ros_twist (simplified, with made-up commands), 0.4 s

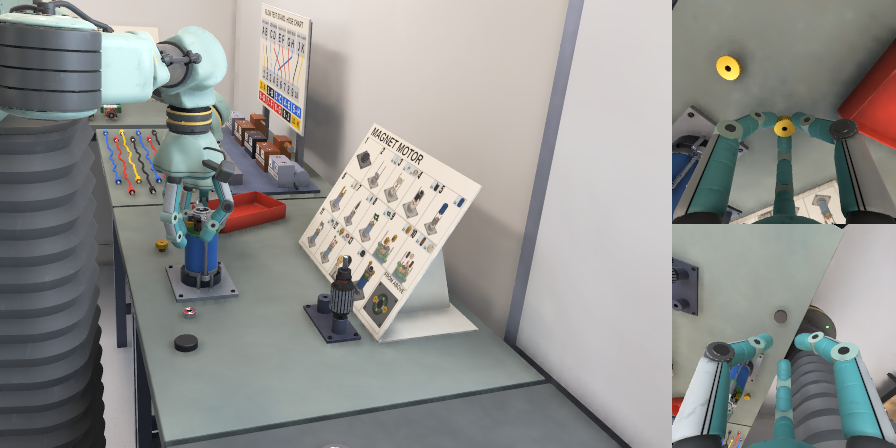R 378 -268 1000, 0 0 -100, -100 -2 0, 30, tips 0 -23 147, 20 11 147, -19 11 146. L 403 147 846, 0 0 -100, -2 100 0, 20, tips 0 18 146, 15 -8 147, -16 -8 147. Base. Camera 391 -1198 1378, 19 91 -36, 98 -18 8

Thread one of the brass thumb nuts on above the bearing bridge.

right_twist: {linear: {x: 0.000, y: 0.000, z: 0.000}, angular: {x: 0.00, y: 0.00, z: 0.00}}
right_gripper: {position: 0.030}
right_thumb: {thumb_x: 0.000, thumb_y: 0.000, thumb_z: 0.000}
right_index: {index_x: 0.000, index_y: 0.000, index_z: 0.000}
right_middle: {middle_x: 0.000, middle_y: 0.000, middle_z: 0.000}
left_twist: {linear: {x: 0.002, y: -0.129, z: 0.160}, angular: {x: 0.00, y: 0.00, z: 0.11}}
left_gripper: {position: 0.005}
left_thumb: {thumb_x: 0.000, thumb_y: 0.000, thumb_z: 0.000}
left_index: {index_x: 0.000, index_y: 0.000, index_z: 0.000}
left_middle: {middle_x: 0.000, middle_y: 0.000, middle_z: 0.000}
cmd_vel: {linear: {x: 0.000, y: 0.000}, angular: {z: 0.000}}
